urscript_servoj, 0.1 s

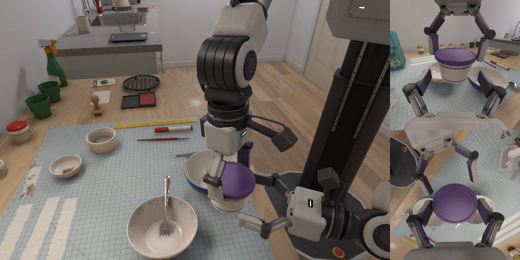R joints 104 -8 50 11 -53 -89, 713 -137 175, 0 12 -99, 100 0 0, 91. L joints 69 -13 21 106 -68 44, 706 -110 145, 26 -97 0, -97 -26 0, 96. Torso joints 785. Camera 1016 3 514, -66 -49 -57, -59 81 -1
servoj([1.8089, -0.1415, 0.8650, 0.1918, -0.9281, -1.5466]) # right
rq_move(13) # right
servoj([1.2001, -0.2205, 0.3692, 1.8434, -1.1792, 0.7612]) # left
rq_move(0) # left
set_torso([0.785])

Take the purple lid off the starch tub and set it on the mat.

servoj([1.8205, -0.1849, 0.8859, 0.2076, -0.9149, -1.5159]) # right
rq_move(43) # right
servoj([1.1987, -0.2204, 0.3666, 1.8424, -1.1787, 0.7629]) # left
